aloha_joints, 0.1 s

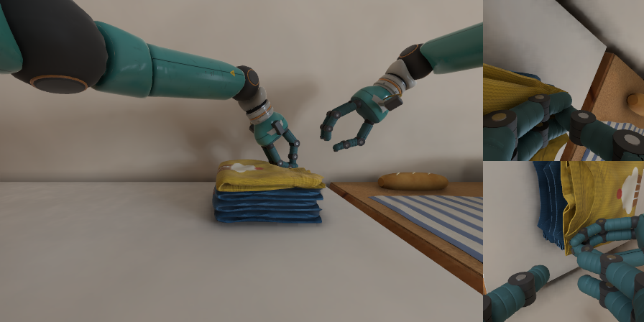R joints 103 63 -69 52 132 -78 -84, 669 -226 946, 9 67 -73, -8 74 67, 24, tips 0 -21 145, 12 20 146, -12 20 146. L joints 108 20 -62 44 -90 58 -23, 690 -131 883, 26 -55 -79, 34 -72 61, 0, tips 0 2 143, 12 -1 145, -12 -2 145. Torso joints 393. Base. Head 0 10. Camera 189 0 976, 99 0 -17, 0 -100 0
[1.885, 0.349, -1.085, 0.776, -1.567, 1.006, -0.395, 0.00, 0.000, 0.002, 0.143, 0.012, -0.001, 0.145, -0.012, -0.002, 0.145, 1.804, 1.096, -1.209, 0.900, 2.307, -1.363, -1.471, 0.19, 0.000, -0.021, 0.145, 0.012, 0.020, 0.146, -0.012, 0.020, 0.146, 0.393, 0.000, 0.000, 0.000, 0.000, 0.171]

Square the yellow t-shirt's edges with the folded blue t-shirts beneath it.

[1.896, 0.358, -1.083, 0.791, -1.565, 1.015, -0.383, 0.00, 0.000, -0.010, 0.137, 0.012, 0.008, 0.141, -0.012, 0.007, 0.140, 1.805, 1.098, -1.209, 0.904, 2.307, -1.363, -1.469, 0.18, 0.000, -0.021, 0.145, 0.012, 0.020, 0.146, -0.012, 0.020, 0.146, 0.393, 0.000, 0.000, 0.000, 0.000, 0.172]
